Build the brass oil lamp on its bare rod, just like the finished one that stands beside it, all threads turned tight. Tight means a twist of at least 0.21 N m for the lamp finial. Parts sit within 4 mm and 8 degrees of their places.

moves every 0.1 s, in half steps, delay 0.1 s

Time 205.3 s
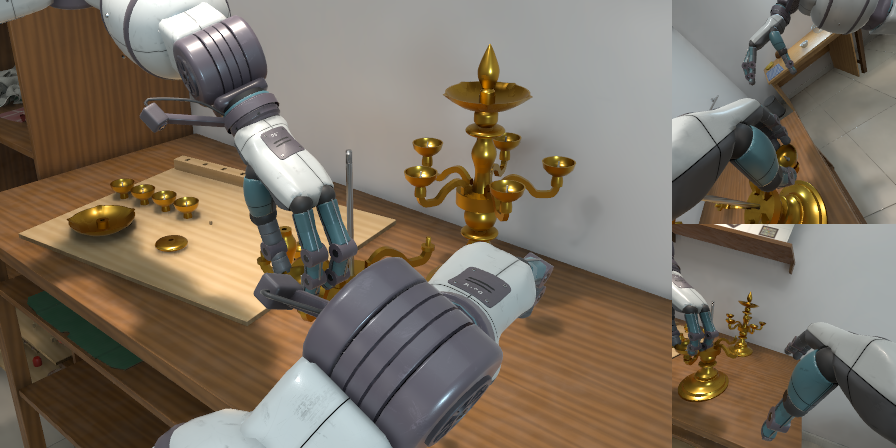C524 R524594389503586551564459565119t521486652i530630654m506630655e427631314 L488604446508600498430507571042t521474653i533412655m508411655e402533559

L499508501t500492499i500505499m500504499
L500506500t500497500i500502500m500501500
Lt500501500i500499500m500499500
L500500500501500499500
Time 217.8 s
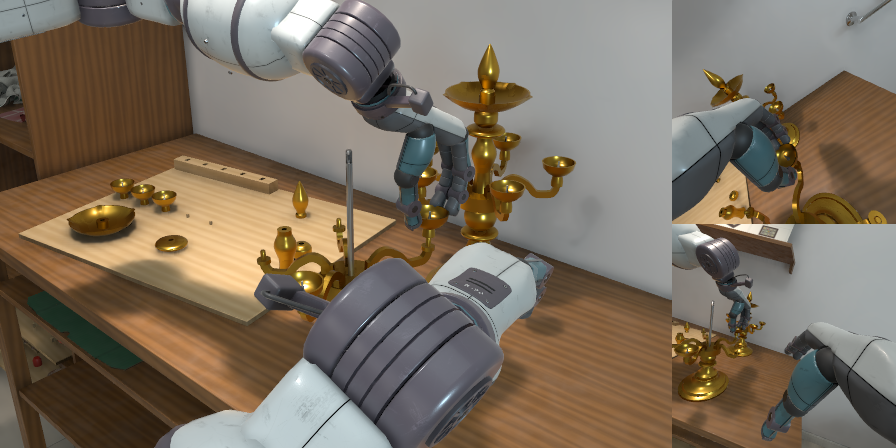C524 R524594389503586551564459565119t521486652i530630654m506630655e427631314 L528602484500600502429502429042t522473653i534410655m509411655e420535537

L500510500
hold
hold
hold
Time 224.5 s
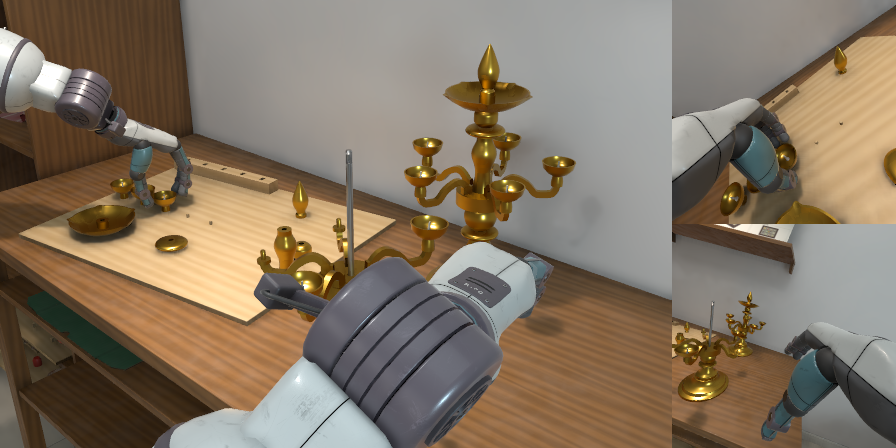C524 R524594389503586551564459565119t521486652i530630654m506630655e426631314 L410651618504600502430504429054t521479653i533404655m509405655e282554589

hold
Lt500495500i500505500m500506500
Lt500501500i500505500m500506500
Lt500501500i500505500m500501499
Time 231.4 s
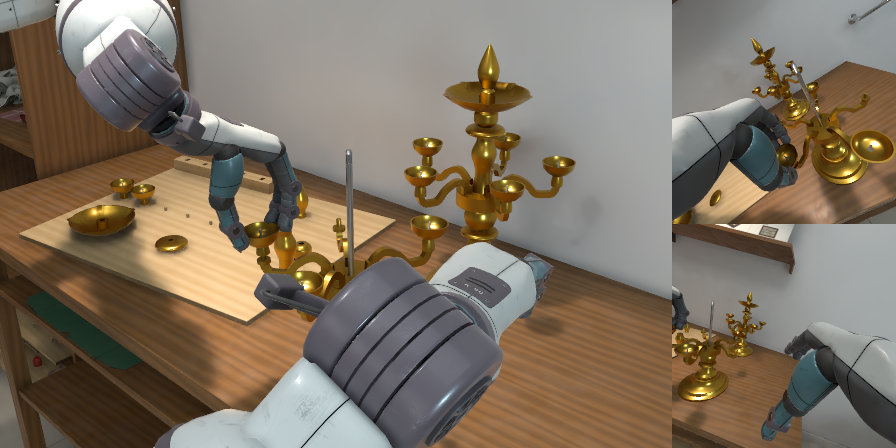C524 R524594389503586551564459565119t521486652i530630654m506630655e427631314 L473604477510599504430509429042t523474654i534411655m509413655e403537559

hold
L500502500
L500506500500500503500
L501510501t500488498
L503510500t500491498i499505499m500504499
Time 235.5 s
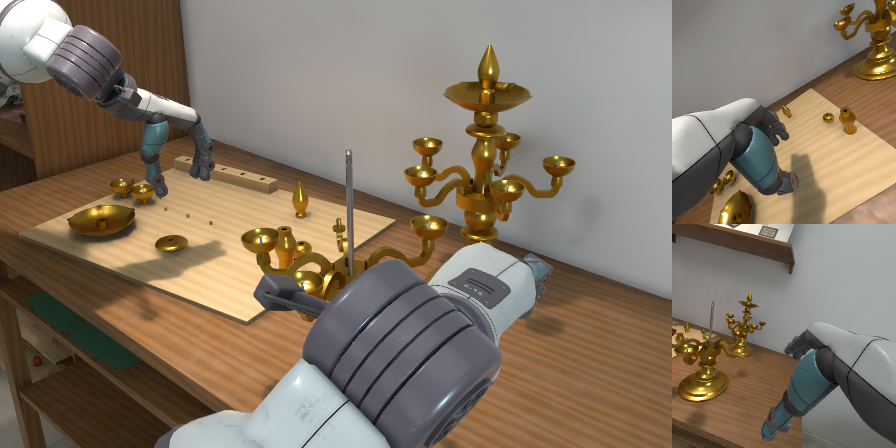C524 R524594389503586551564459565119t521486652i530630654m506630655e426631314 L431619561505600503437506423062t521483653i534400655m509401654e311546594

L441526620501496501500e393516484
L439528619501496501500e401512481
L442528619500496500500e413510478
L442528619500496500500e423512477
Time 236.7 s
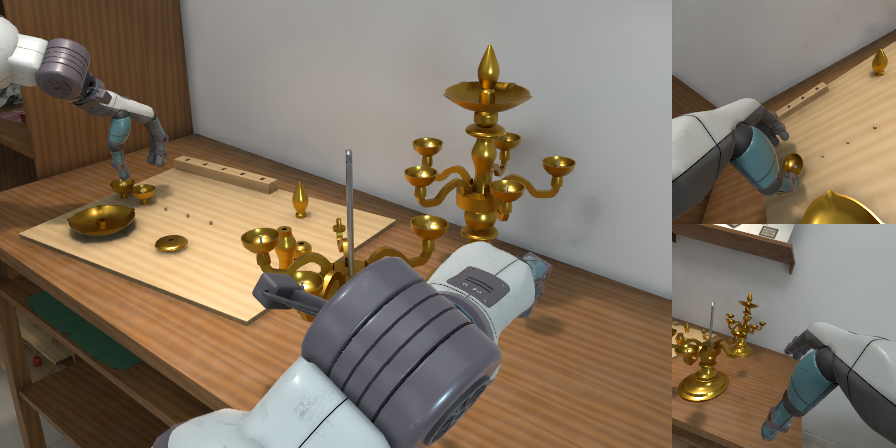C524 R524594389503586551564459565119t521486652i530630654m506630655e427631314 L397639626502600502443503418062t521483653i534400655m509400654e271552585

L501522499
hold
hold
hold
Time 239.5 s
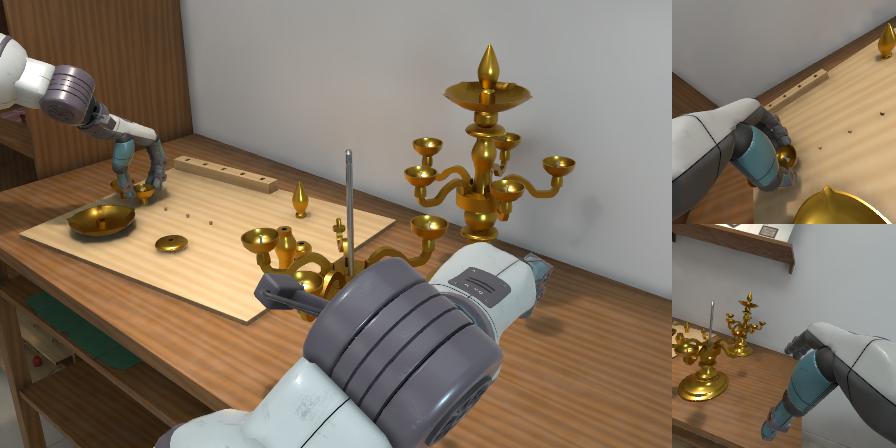C524 R524594389503586551564459565119t521486652i530630654m506630655e427631314 L397649627502600503444504418041t521475653i534414655m509412655e274553586

L500464500
L500476500t501492499
L500490500t501490499
Lt501491499
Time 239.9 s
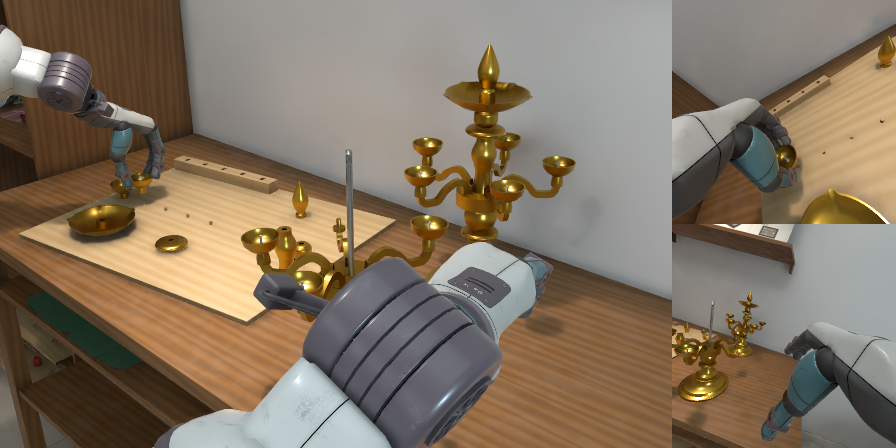C524 R524594389503586551564459565119t521486652i530630654m506630655e427631314 L397644627502600503444504417042t521475653i534414655m509412655e272553585

Lt501492499
L500500500
L501492499
L503478497
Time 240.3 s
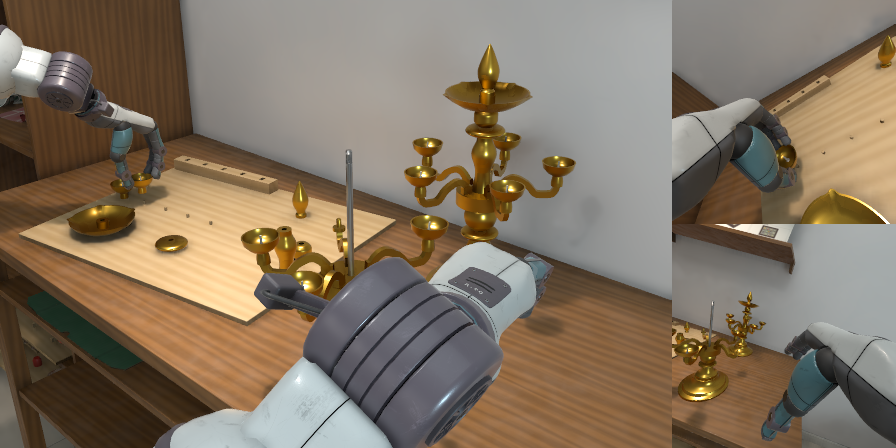C524 R524594389503586551564459565119t521486652i530630654m506630655e427631314 L397644627502600503444504417042t521475653i534414655m509412655e272553585

L516466485501502501500
L538462464
L561460445501504501500
L578454431500504500500e556488521
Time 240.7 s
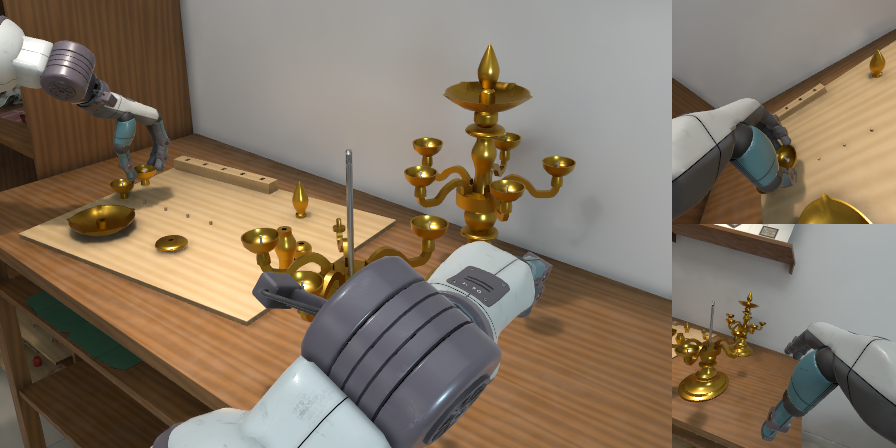C524 R524594389503586551564459565119t521486652i530630654m506630655e427631314 L402637622502600503443504418042t521475653i534414655m509412655e274552586

L584452425500506500500e566482523
L585450421500506500500
L584452423501506501500t501490498m499505498
L584450423t501491499
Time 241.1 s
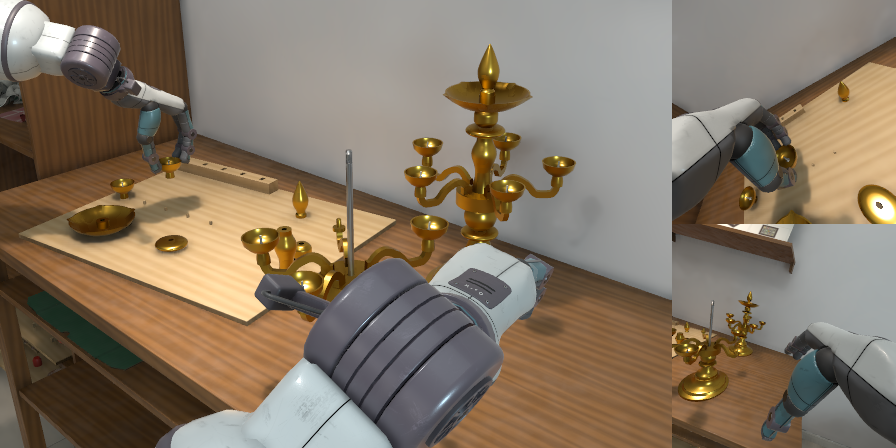C524 R524594389503586551564460565119t521486652i530630654m506630655e427631314 L419628608502600504440504420042t521475653i534414655m509412655e286550590

L585452424501504501500t501490499
L585452421500506500500t501489499i499506499e590476513
L585450421500506500500t501489498e597472509
L584450423501506499500e596472505
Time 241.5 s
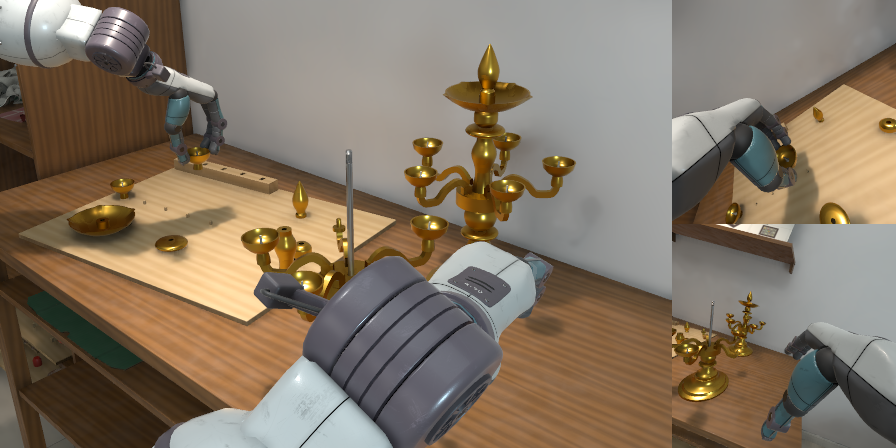C524 R524594389503586551564459565119t521486652i530630654m506630655e427631314 L436618592502600504437505423041t521475654i534414655m508413654e303547594

L584454423500506500500t501492499i500504499m500503499e596476502
L585452424500506500500t501491499i500505499m500504499e602472497
L585452424501506501500t501492499e602472494
L584450423i500504499e606470487
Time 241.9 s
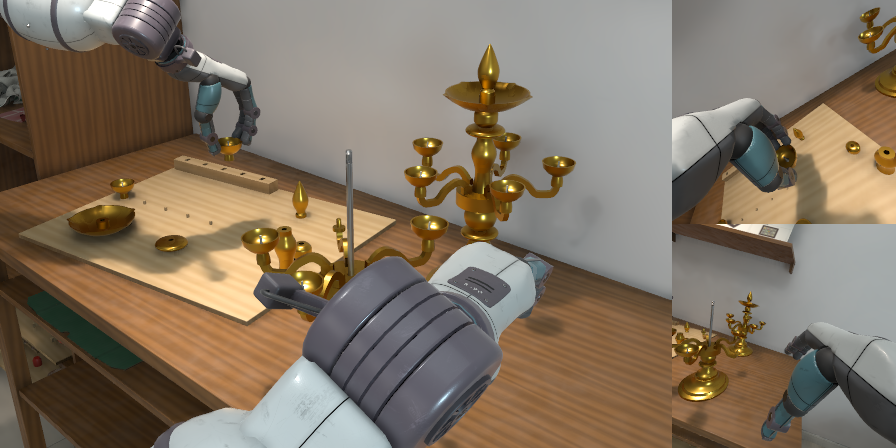C524 R524594389503586551564460565119t521486652i530630654m506630655e426631314 L453609577502600505434505425041t522475653i534414655m509412654e323541594

L585450421501504499500e607472481
L585450421501506499500t500492499e602470477
L584452423501506499500t500491499i499505499e601474472
L584450423501506499500t500492499i499504499e601472467
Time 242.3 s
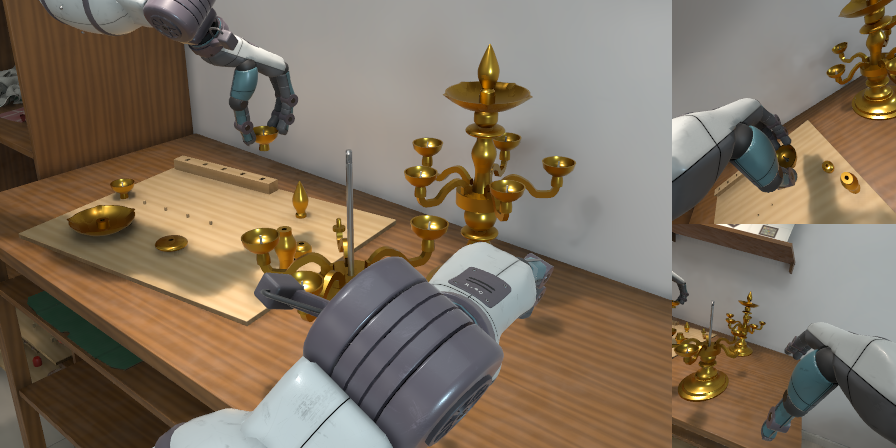C524 R524594389503586551564460565119t521486652i530630654m506630655e427631314 L470598561502600506431506427041t521475653i534414655m509412654e344535591

L584452423501506499500e601472461
L585450424e597468457
L584452423501504499500e597470451
L582454418501506499500e596474447
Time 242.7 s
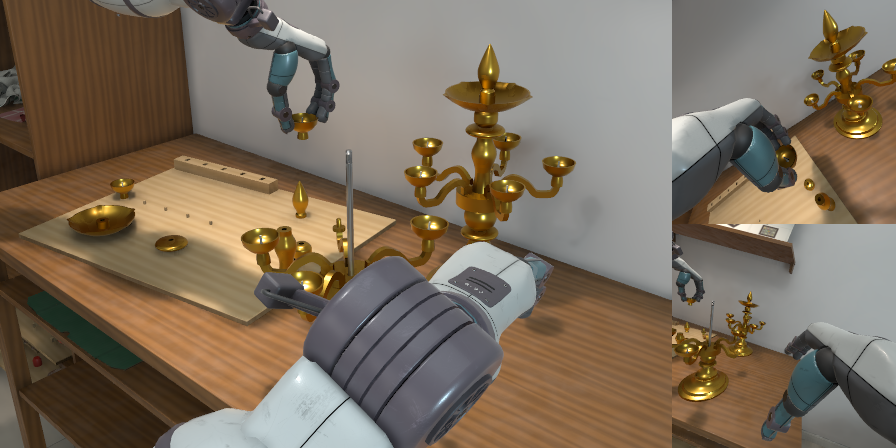C524 R524594389503586551564459565119t521486652i530630654m506630655e427631314 L487589546503600507429507430041t521475653i534414655m509412654e364529584

L580460415501506499500e595480443
L578460411501506499500e589478440
L574464407501506499500e586474434
L569478401500506500500e586486431
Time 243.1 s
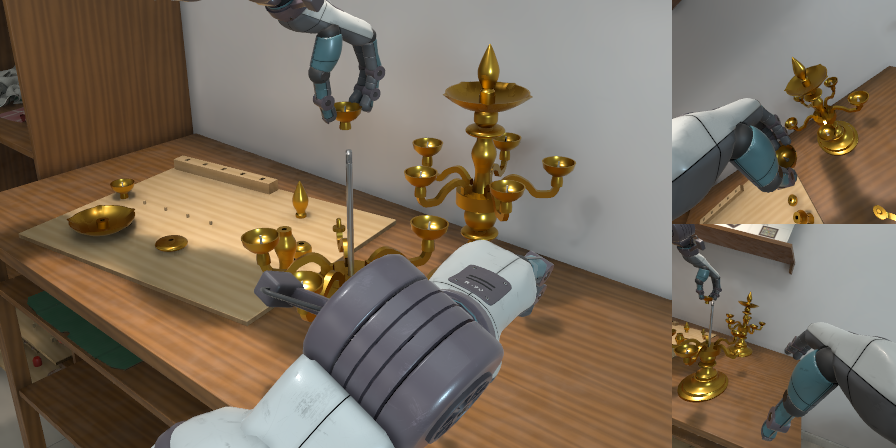C524 R524594389503586551564459565119t521486652i530630654m506630655e427631314 L504580529503600508427507433041t521475653i534414655m509412654e383524572

L563478395501506499500t501490498i499505499e582484427
L556490391501506499500t501492498e575490428
L549498386501506499500t501492499i500504499e569494428
L539512385501506499500t501491499i500505499e568502426
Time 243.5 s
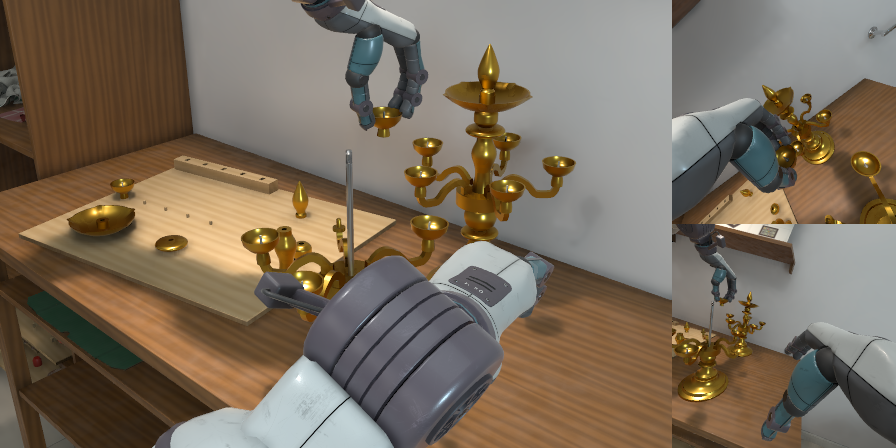C524 R524594389503586551564459565119t521486652i530630654m506630655e427631314 L516577508503600508424508436041t521475653i534414655m509412654e400521558

L528524382501506499500t501490499e562508429
L517530382501506499500t501489498i499506499m500505499e554510435
L507538383501506499500e552514433
L503542384501506499500e550518433
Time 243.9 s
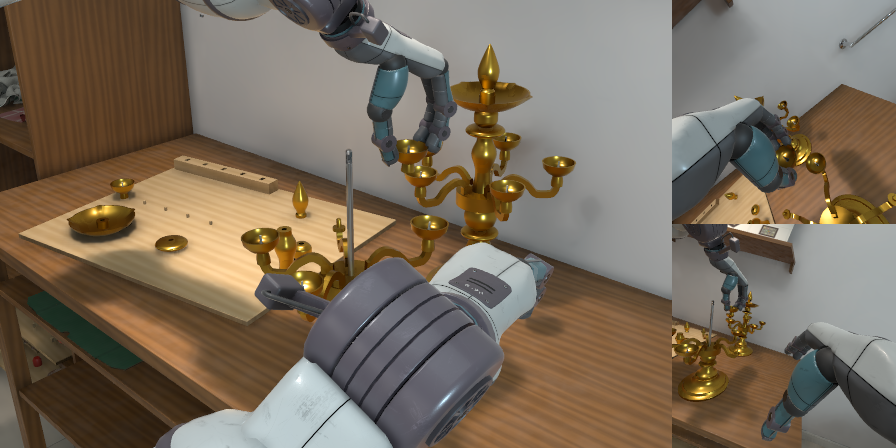C524 R524594389503586551564460565119t521486652i530630654m506630655e427631314 L521582484504600509421508439041t521475653i534414655m509412654e413522544

L500544384500506500500e548518429
L500548384500506500500e545522429
L500546392
L499548407500504500500e539552440
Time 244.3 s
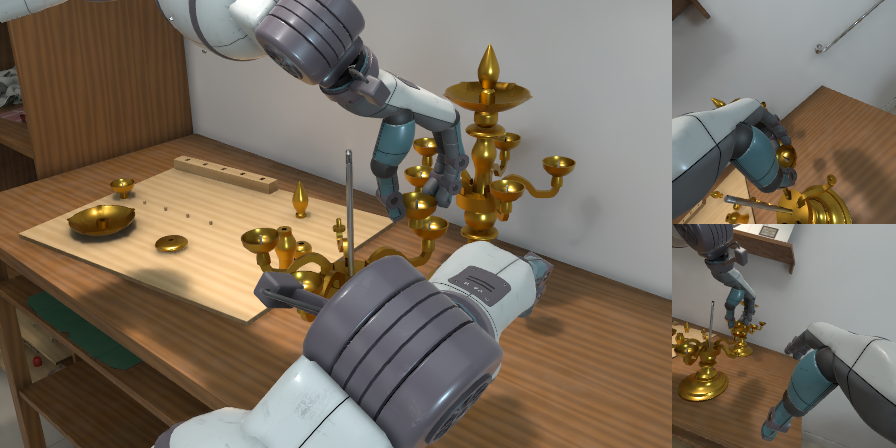C524 R524594389503586551564459565119t521486652i530630654m506630655e427631314 L522591461504599510419509442041t521474653i534414655m509412655e422525530

L500544434500504500500e531570460
L501542466e517582486
L499536493e507566502
L500520503
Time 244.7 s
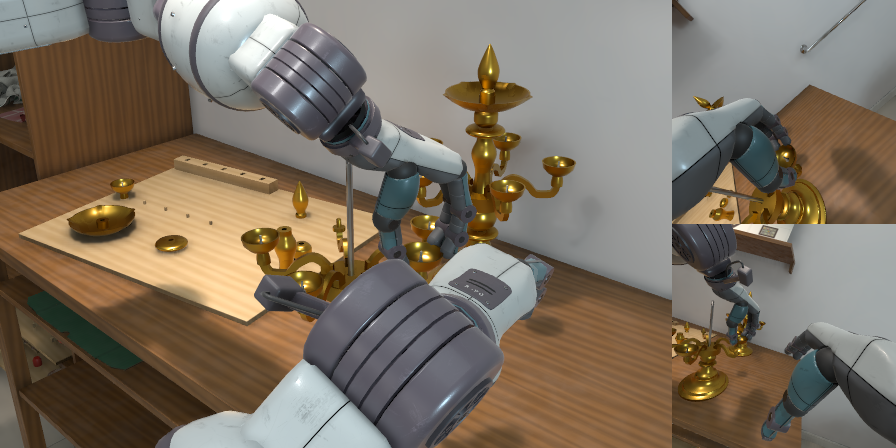C524 R524594389503586551564459565119t521486652i530630654m506630655e427631314 L522600449504599510418509443041t521474653i534414655m509412655e428538521

L500506503
hold
hold
hold
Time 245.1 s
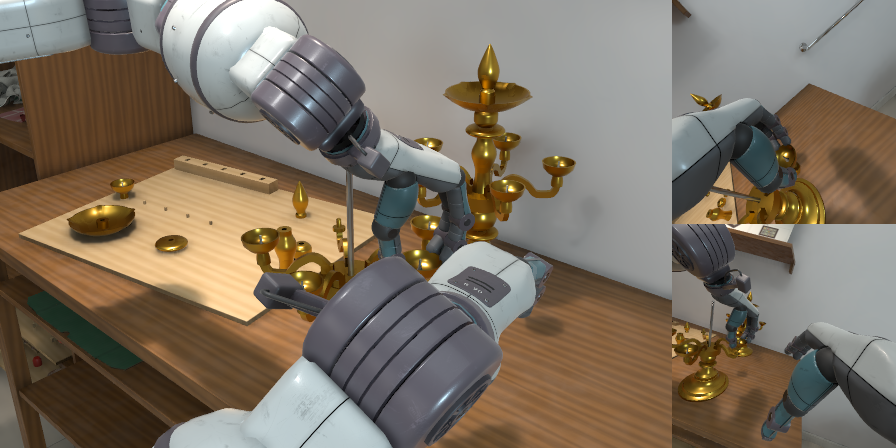C524 R524594389503586551564459565119t521486652i530630654m506630655e427631314 L522602449504599510418509443041t521474653i534414655m509412655e429542522

hold
L500500500
hold
L500500500501500499500
L499502501
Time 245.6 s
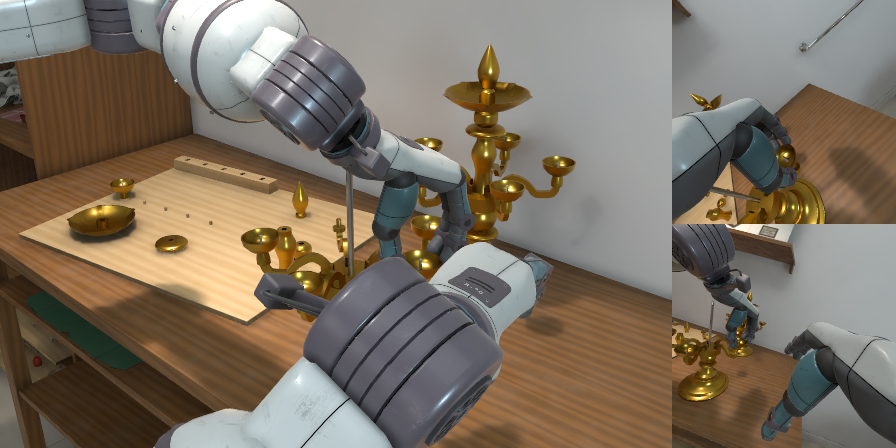C524 R524594389503586551564459565119t521486652i530630654m506630655e427631314 L522602449504599510418509443041t521474653i534414655m509412655e429542522

L497502503503500497500
hold
L500500500
L500504500
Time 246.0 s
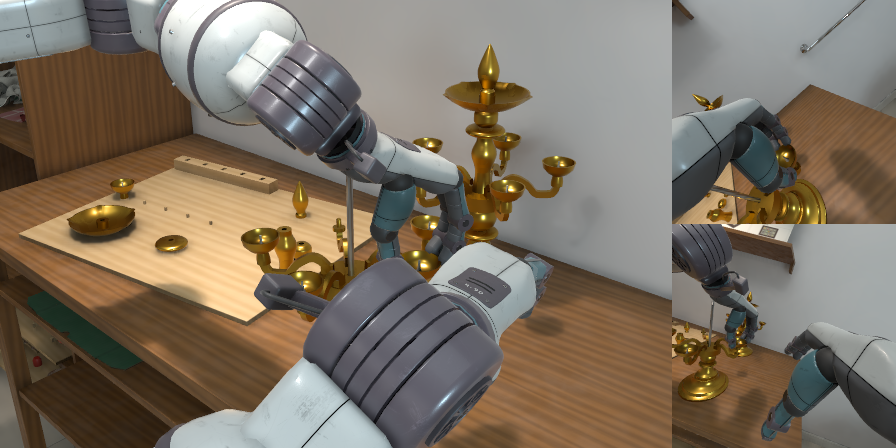C524 R524594389503586551564459565119t521486652i530630654m506630655e427631314 L522602450506599511418511444041t521474653i534414655m509412655e429542522

L500508500
L500510500e500520503
L500508500e500524503
hold
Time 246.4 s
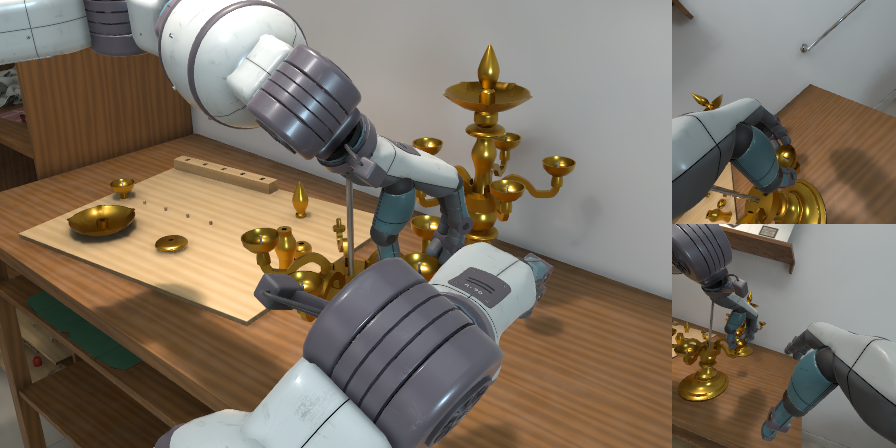C524 R524594389503586551564459565119t521486652i530630654m506630655e427631314 L522603450506599511418511444041t521474653i534414655m509412655e429543522

L501500501
hold
hold
L500502500
L500506500
